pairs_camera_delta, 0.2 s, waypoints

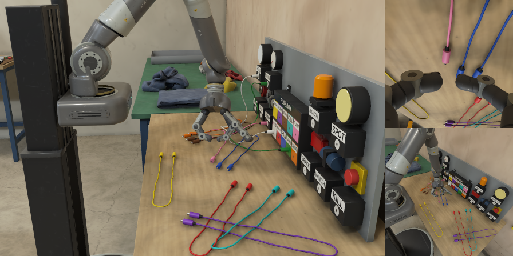R 79 47 1418, -3 100 -1, 97 2 -26, 16, tips 0 -21 157, 30 125 157, 0 19 160, -30 125 157. Base. Camera 573, -1 -95 -32

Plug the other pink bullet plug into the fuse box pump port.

position x=+0 y=+1 z=+0 rotation rx=+0.0 ry=+0.5 rz=+0.2 grip=+1 thumb thumb_x=+0 thumb_y=+0 thumb_z=+0 index index_x=+0 index_y=+0 index_z=+0 middle middle_x=+0 middle_y=+1 middle_z=+0 ring ring_x=+0 ring_y=+0 ring_z=+0 | base forward=+0 left=+0 turn_left=+0.0
